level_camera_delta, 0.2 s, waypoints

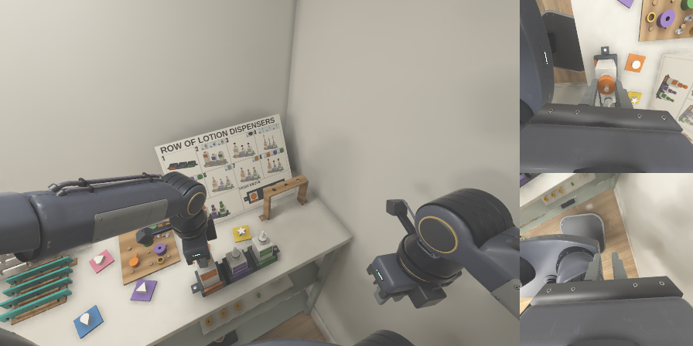R 231 457 160, 0 100 0, 99 0 17, 20. L -141 547 281, 0 100 0, -31 0 95, 31. Base. Camera 697, 0 69 72, 100 0 0

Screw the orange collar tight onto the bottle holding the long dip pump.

R500500500 L500504500500500500490 B500500500
